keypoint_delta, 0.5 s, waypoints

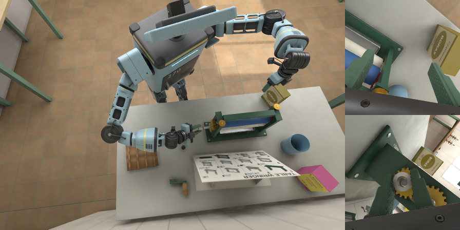R 140 980 308, 78 43 45, -8 -64 76, 24. L 514 797 484, 1 100 0, 88 -1 47, 80. Base. Camera 1962, -2 93 38, 100 2 0

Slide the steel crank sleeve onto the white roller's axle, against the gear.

R508500499496486521499516485 L500500500500500500500500500 B500500500
